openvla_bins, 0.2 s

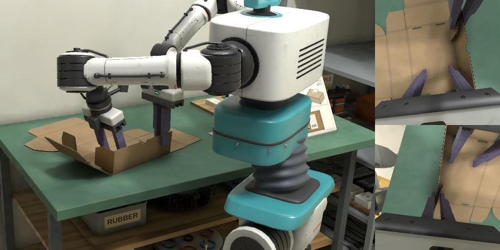R -79 44 1747, -4 94 34, -74 -26 62, 15. L -213 91 1718, 17 82 55, 74 26 -62, 69. Base. Camera 707, 4 -94 -35

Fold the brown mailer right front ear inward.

128 98 125 128 141 133 30 128 128 128 128 128 128 138 128 128 128
